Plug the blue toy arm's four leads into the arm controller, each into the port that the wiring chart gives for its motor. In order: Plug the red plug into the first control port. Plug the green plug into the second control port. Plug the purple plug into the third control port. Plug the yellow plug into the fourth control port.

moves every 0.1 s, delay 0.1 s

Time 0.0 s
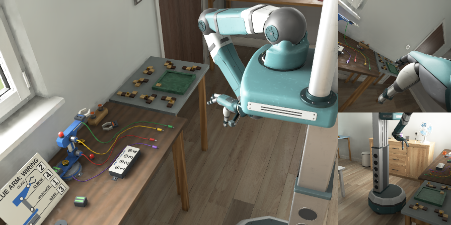C537 R524733552471588538453452575096t515488623i521606624m504606625e521637564

hold
Rm500498500
Ri498500500m500481499
Ri496500500m500456485
Ri495500500m501445462
Rm502460457
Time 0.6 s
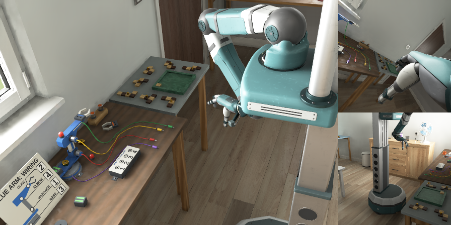C537 R524733552471588538453452575080t515488623i517606624m504560609e521637564

Ri498500500m502483470
hold
Rm500499493
Rm500500495
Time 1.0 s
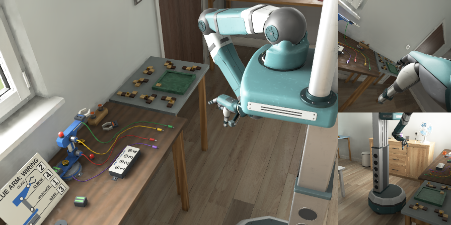C537 R524733552471588538453452575072t515488623i516605624m506544577e521637564

B500500498
B500500492
B500500483
B500500473
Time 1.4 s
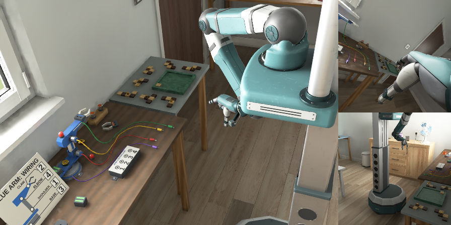C537 R526733553472588539455452576072t515488623i516605624m506544575e523637565

B500500465
B500500457
B500500450
R501500501 B500500443
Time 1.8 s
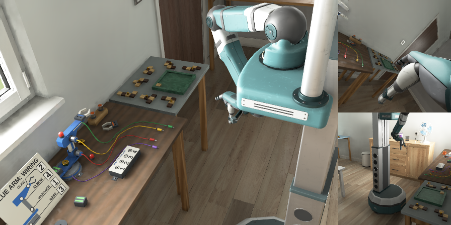C537 R534733559476588542464452580072t515488623i516605624m506544575e532637572

B500500437
B500500431
B500500426
R500500500500500500500 B500500422
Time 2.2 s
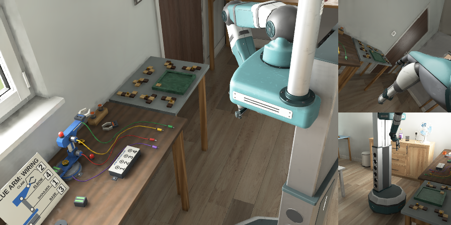C537 R548734568485588545481452586072t515488623i516605624m506544575e549637580

B500500419
B500500416
B500500414
B500500414
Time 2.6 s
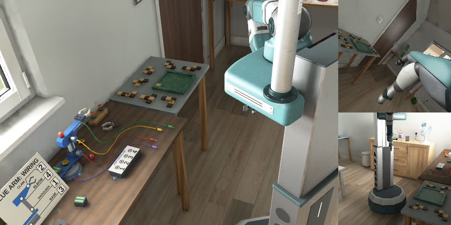C537 R568734573497588548502452588072t515488623i516605624m506544575e572637585

B500500414
B500500416
B500500417
B500500420
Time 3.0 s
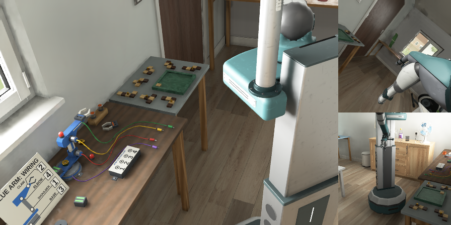C537 R589734574508588547524452585072t515488623i516605624m506544575e595637585

B500500424
B500500430
B500500435
B500500441
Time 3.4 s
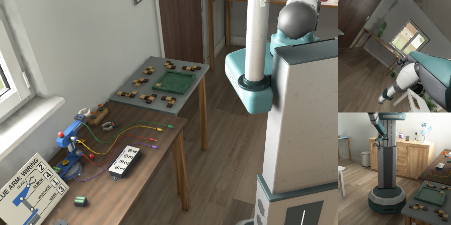C537 R608734570519588544542452577072t515488623i516605624m506544575e615637580

B500500448
B500500456
B500500464
B500500472
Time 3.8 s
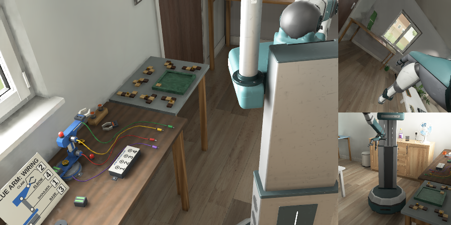C537 R618734566524588541551452571072t515488623i516605624m506544575e627637574

R499500500 B500500480
B500500488
B501500496
B506500500
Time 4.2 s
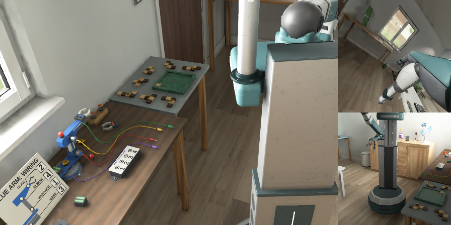C537 R620734565525588541554452570072t515488623i516605624m506544575e630637573

B514500501
B523500500
B531500500
B539500500
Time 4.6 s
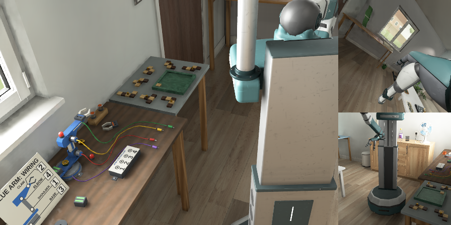C537 R620734576525588541554452570072t515488623i516605624m506544575e630637581

B545500499
B552500499
B557500499
B562500499
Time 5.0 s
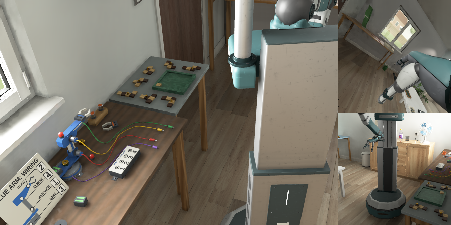C537 R621733595525588541554452570072t515488623i516605624m506544575e631637602

B566500498
B570500498
B573500498
B574500499
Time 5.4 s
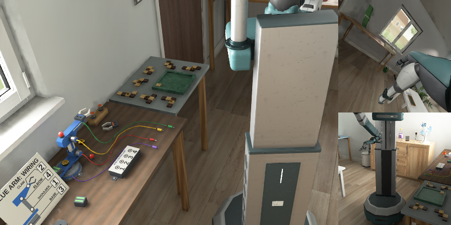C537 R623734627526588540554452569072t515488623i516605624m506544575e633637631

B574500499
B574500498
B573500498
B571500498
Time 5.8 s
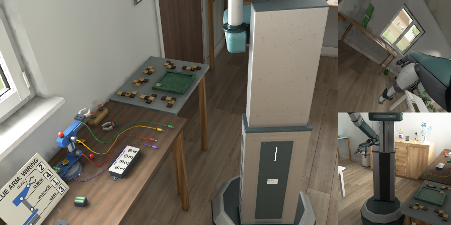C537 R625734654526588540554452569072t515488623i516605624m506544575e635637661

B568500499
B563500499
B558500499
B553500499
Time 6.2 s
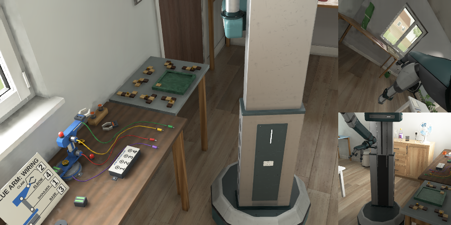C537 R626734681526588540554452569072t515488623i516605624m506544575e636637688

B546500499
B539500499
B532500499
B525500499
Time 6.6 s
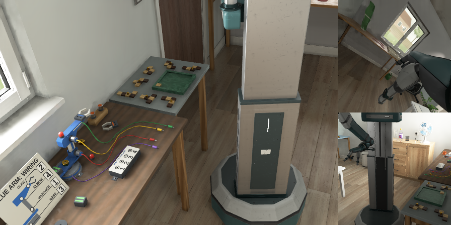C537 R627734698526588540555452569072t515488623i516605624m506544575e638637705

B517500500
B508500500
B502500502
B500500507
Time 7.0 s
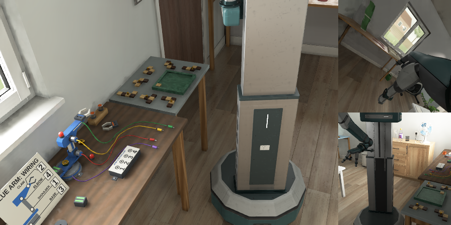C537 R628734703526588540555452569072t515488623i516605624m506544575e638637710

B501500515
B502500523
R499500501500500500500 B503500529
B504500535
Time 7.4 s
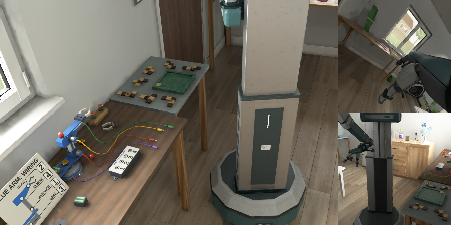C537 R622734706523588542550452573072t515488623i516605624m506544575e633637713

B505500541
B505500548
B505500553
B506500559
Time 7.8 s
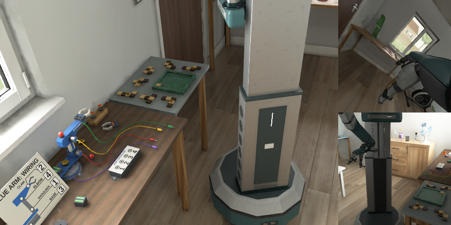C537 R611734712517588545539452579072t515488623i516605624m506544575e621637720

B507500564
B508500569
R499500501 B508500572
B508500576
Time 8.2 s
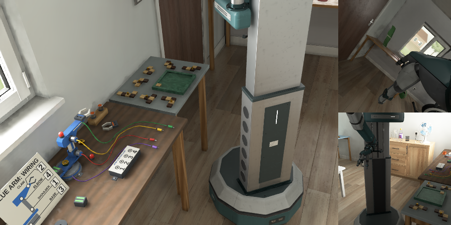C537 R593734718507588547522452585072t515488623i516605624m506544575e602637728

R499500500500500500500 B508500580
B509501583
R500500500 B509501585
B509501587
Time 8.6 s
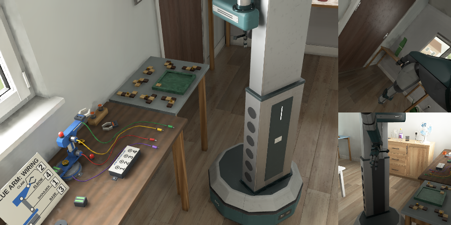C537 R574734720497588548504452588072t515488623i516605624m506544575e578637732

B509501588
B510501589
B510501589
B510501588
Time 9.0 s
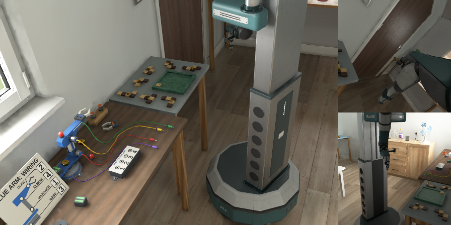C537 R547734717484588545478452585072t515488623i516605624m506544575e551637730

B509501587
B509501585
B509501583
B509501580
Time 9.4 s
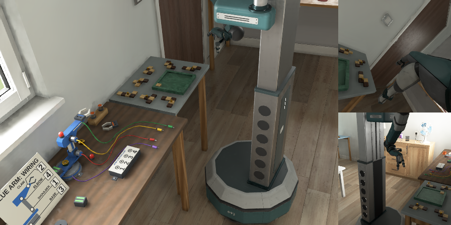C537 R529733709474588540461452579072t515488623i516605624m506544575e527637721

B508501577
B508501574
B507501569
B507500564
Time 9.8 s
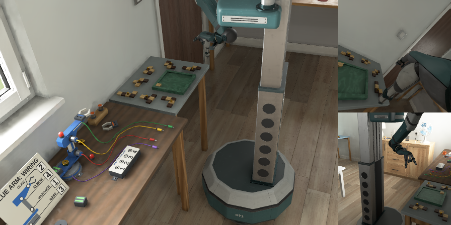C537 R513734698466588534444452568072t515488623i516605624m506544575e508637709

B506500559
B506500554
B505500549
B505500543
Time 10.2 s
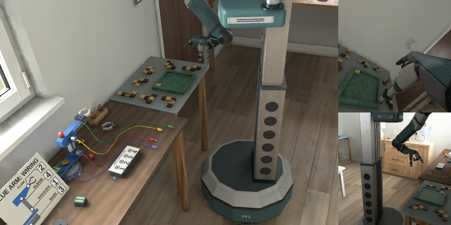C537 R501734686461588527433452557072t515488623i516605624m506544575e496637698

B504500536
B503500529
B502500523
B502500516
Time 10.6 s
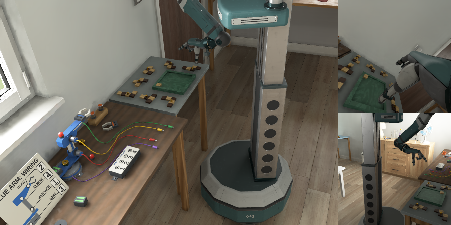C537 R497734681459588524429452552072t515488623i516605624m506544575e490637691

R501500501 B501500509
R500500501
hold
hold
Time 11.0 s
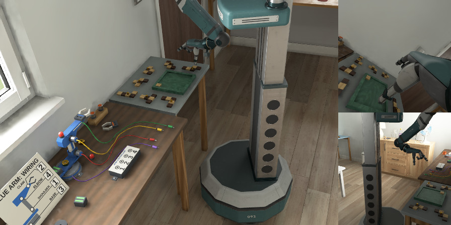C537 R497733679458588524428452551072t515488623i516605624m506544575e489637689

R491500495499496498500t500510501i500490501
R480501489498492496500t500512501i500489501
R469501483497488494500t500513501i500487500
R462501478497486493500t500510497i499487490
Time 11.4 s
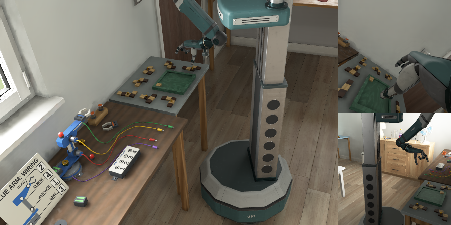C537 R487734674462591516420459543051t515501624i516591625m506544575e484631683

R457500475497485492500t500511490i500486484
R456500473497485491500t501513483i501489485
R456501470498485490500i501491492
R457501468498486491500t500511491i501490497
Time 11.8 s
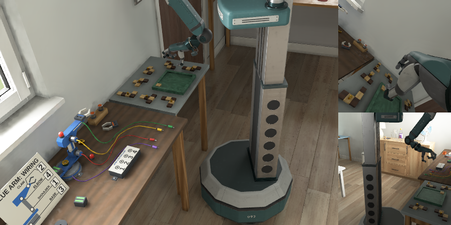C537 R472735665470595507409469528030t517515610i516576608m506544575e476615667

R461501464498486491500t501510497i501494499
R464500460499486491500t501508499i501495500
R467500457499486491500t500502500i500496500
R469501455500487492500i500497500
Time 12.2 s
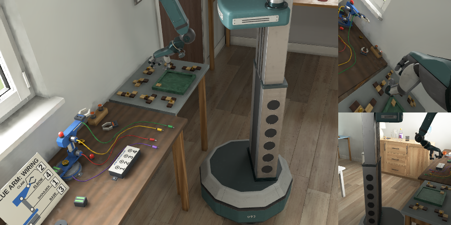C537 R455736647483599500402483507016t517524607i517567608m506544574e474603651

R471501454500487492500t500501500
R472501453500488492500t501503500
R473501453501488492500t500501499i500498499
R474501455501489492500t500504498i501494498m500500497
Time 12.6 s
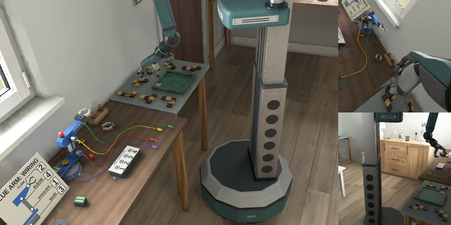C537 R443737628495600500401495489014t517526606i517566607m506544574e475598637

R480500464501492494500t500501499i500499499m500500499
R487500475500495496500t500504499i500497499m500500498
R493500487t500500501i499503501m500500502
hold
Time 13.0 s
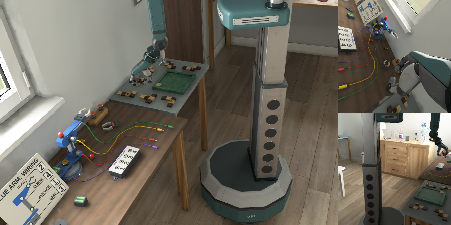C537 R438737620500600500401500483010t517529605i518564607m506544573e476597630

hold
hold
hold
R500499500
R500499500
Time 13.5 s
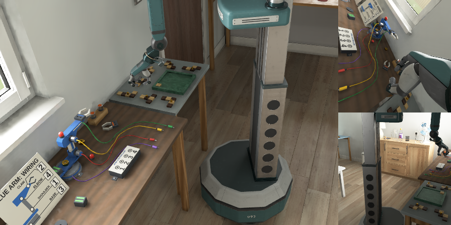C537 R438736619500600500401500483012t517528606i517566607m506544574e476597630

Re501500500
hold
Re502500500
hold
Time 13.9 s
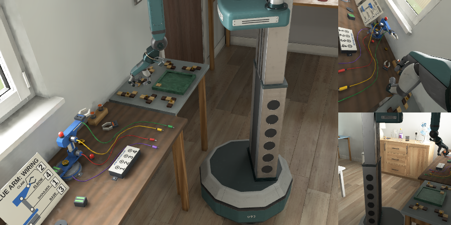C537 R438736619500600500401500483012t517528606i517566607m506544574e477596630

Re503500500
Re503499500
Re504500501
Re504499501
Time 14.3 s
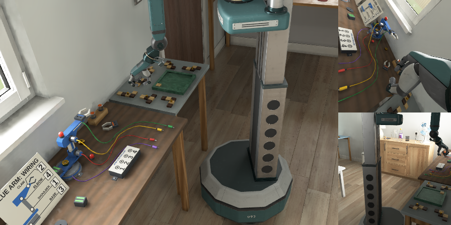C537 R438736619500600500401500483012t517528606i517566607m506544574e478597630

Re505500501
R500499500e505500501
Re506500501
Re506500501
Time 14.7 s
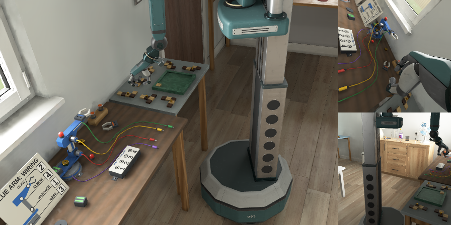C537 R438736619500600500401500483012t517528606i517566607m506544574e480597631

Re507501501
Re508501501
Re509501501
Re509501502
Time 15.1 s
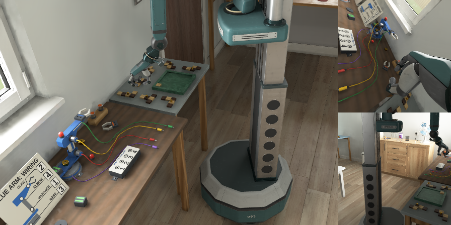C537 R438736619500600500401500483012t517528606i517566607m506544574e483597631

Re510502502
Re511502502
Re512502502
Re512503502
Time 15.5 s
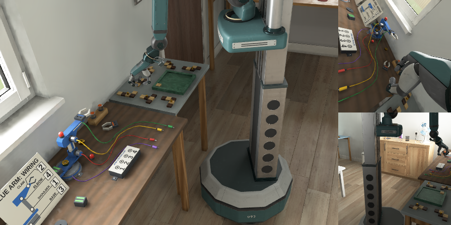C537 R438736619499600500401499483012t517528606i517566607m506544574e488598632

Re513503502
Re513504502
Re514504502
Re514504503
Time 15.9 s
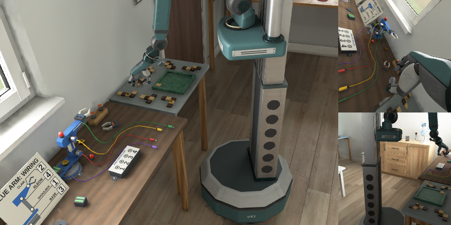C537 R438736619500600500401500483012t517528606i517566607m506544574e493600633

Re514505503
Re515505503
Re515506503
Re515506503
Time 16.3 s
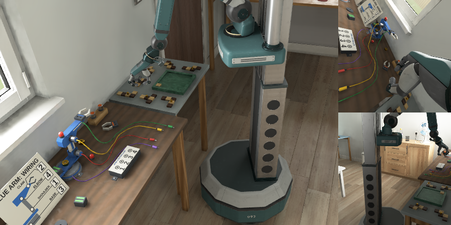C537 R438736619500600500401500483012t517528606i517566607m506544574e499602634

Re515507503
Re516507503
Re516508503
Re516508503
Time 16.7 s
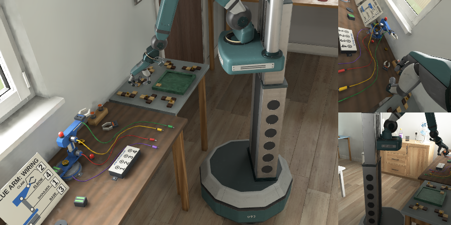C537 R438736619500600500401499483012t517528606i517566607m506544574e506605635

Re516509503
Re516510503
Re516510503
Re516511503
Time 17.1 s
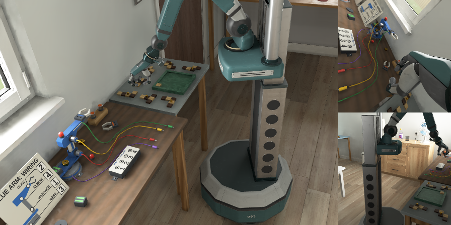C537 R438736619500600500401500483012t517528606i517566607m506544574e513609636

Re516511503
Re516512503
Re516512503
Re516513503
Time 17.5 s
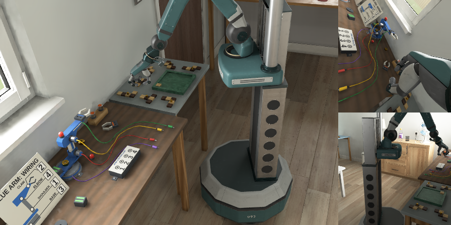C537 R438736619500600500401500483012t517528606i517566607m506544574e519614637

R500500500e516514503
Re515514503
Re513513502
Re511511502
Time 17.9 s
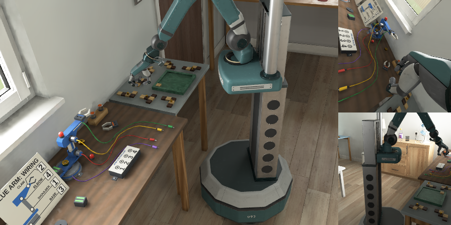C537 R438736619500600500401499483012t517528606i517566607m506544574e526620639

R500501500e509510502
Re508510501
Re507509501
Re507508501
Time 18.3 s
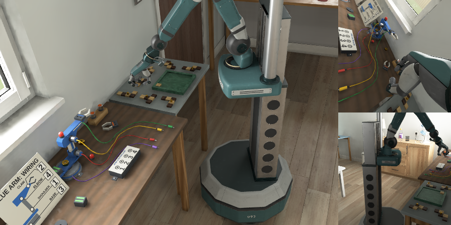C537 R438736619500600500401500483012t517528606i517566607m506544574e530624639

Re505507501
Re504506501
hold
Re503505501
